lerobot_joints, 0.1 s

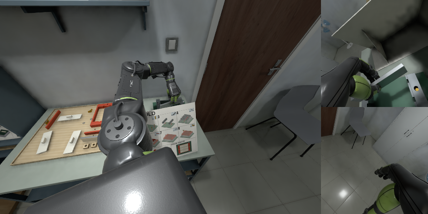R joints 129 92 -83 125 -85 96 -147, 331 -377 1211, 0 0 -100, 100 1 0, 96, tips 15 -12 123, 21 106 124, 4 106 125, -13 107 122, -28 104 102. L joints 98 79 -117 55 135 -93 -119, 353 564 951, 0 0 -100, 0 100 0, 5, tips 15 -37 124, 23 -57 126, 6 -57 124, -10 -43 56, -22 -42 51. Torso joints 459. Base. Head 66 43. Camera 55 77 1433, 30 67 -68, 91 -41 0
{"right_j1.pos": 128.6, "right_j2.pos": 92.4, "right_j3.pos": -83.2, "right_j4.pos": 125.3, "right_j5.pos": -85.1, "right_j6.pos": 96.5, "right_j7.pos": -147.2, "right_grip.pos": 100, "right_thumb_x.pos": 15.0, "right_thumb_y.pos": -12.1, "right_thumb_z.pos": 123.1, "right_index_x.pos": 21.1, "right_index_y.pos": 105.7, "right_index_z.pos": 124.2, "right_middle_x.pos": 4.0, "right_middle_y.pos": 106.3, "right_middle_z.pos": 125.3, "right_ring_x.pos": -12.5, "right_ring_y.pos": 106.7, "right_ring_z.pos": 121.6, "right_little_x.pos": -28.1, "right_little_y.pos": 104.4, "right_little_z.pos": 102.2, "left_j1.pos": 97.7, "left_j2.pos": 78.8, "left_j3.pos": -116.9, "left_j4.pos": 55.4, "left_j5.pos": 135.2, "left_j6.pos": -92.7, "left_j7.pos": -119.1, "left_grip.pos": 5, "left_thumb_x.pos": 15.2, "left_thumb_y.pos": -37.1, "left_thumb_z.pos": 124.4, "left_index_x.pos": 23.4, "left_index_y.pos": -57.2, "left_index_z.pos": 125.7, "left_middle_x.pos": 6.3, "left_middle_y.pos": -56.8, "left_middle_z.pos": 124.3, "left_ring_x.pos": -9.8, "left_ring_y.pos": -42.9, "left_ring_z.pos": 55.7, "left_little_x.pos": -21.7, "left_little_y.pos": -41.7, "left_little_z.pos": 51.3, "t1.pos": 459.3, "forward.pos": 0.0, "left.pos": 0.0, "turn_left.pos": 0.0, "pan.pos": 65.9, "tilt.pos": 43.1}

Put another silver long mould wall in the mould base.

{"right_j1.pos": 128.5, "right_j2.pos": 92.5, "right_j3.pos": -83.2, "right_j4.pos": 125.3, "right_j5.pos": -85.1, "right_j6.pos": 96.5, "right_j7.pos": -147.3, "right_grip.pos": 100, "right_thumb_x.pos": 14.9, "right_thumb_y.pos": -12.0, "right_thumb_z.pos": 123.1, "right_index_x.pos": 21.1, "right_index_y.pos": 105.6, "right_index_z.pos": 124.3, "right_middle_x.pos": 3.9, "right_middle_y.pos": 106.3, "right_middle_z.pos": 125.3, "right_ring_x.pos": -12.6, "right_ring_y.pos": 106.7, "right_ring_z.pos": 121.6, "right_little_x.pos": -28.2, "right_little_y.pos": 104.3, "right_little_z.pos": 102.2, "left_j1.pos": 98.0, "left_j2.pos": 73.2, "left_j3.pos": -121.1, "left_j4.pos": 52.8, "left_j5.pos": 136.6, "left_j6.pos": -94.2, "left_j7.pos": -126.2, "left_grip.pos": 0, "left_thumb_x.pos": 17.0, "left_thumb_y.pos": -56.5, "left_thumb_z.pos": 117.1, "left_index_x.pos": 21.7, "left_index_y.pos": -47.7, "left_index_z.pos": 122.3, "left_middle_x.pos": 5.6, "left_middle_y.pos": -47.4, "left_middle_z.pos": 119.1, "left_ring_x.pos": -9.9, "left_ring_y.pos": -43.1, "left_ring_z.pos": 55.3, "left_little_x.pos": -21.0, "left_little_y.pos": -40.8, "left_little_z.pos": 52.0, "t1.pos": 459.5, "forward.pos": 0.1, "left.pos": 0.0, "turn_left.pos": 0.0, "pan.pos": 65.9, "tilt.pos": 43.1}
